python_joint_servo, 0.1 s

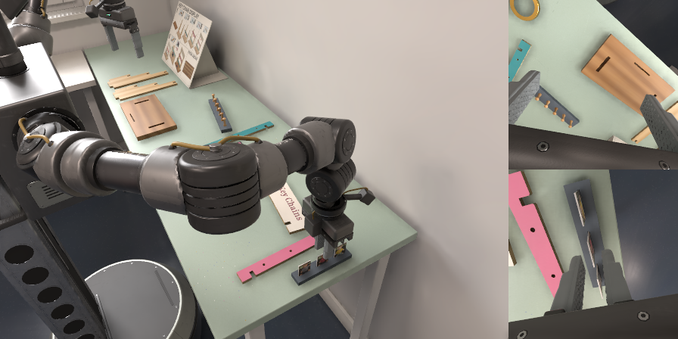R joints 116 63 -128 88 -77 12 -64, 480 -554 70, 0 0 -100, -7 -100 0, 20. L joints 149 33 -102 130 -72 51 -148, 340 200 335, 0 1 -100, -36 93 1, 110. Torso joints 626. Camera 116 -918 710, 38 68 -63, 84 -53 -6
right.servo_j([2.033, 1.105, -2.226, 1.540, -1.343, 0.210, -1.114])
right.gripper.move(0.020)
left.servo_j([2.603, 0.574, -1.778, 2.275, -1.256, 0.891, -2.588])
left.gripper.move(0.110)
torso.move(0.626)

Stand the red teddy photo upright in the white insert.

right.servo_j([2.024, 1.104, -2.226, 1.542, -1.334, 0.205, -1.106])
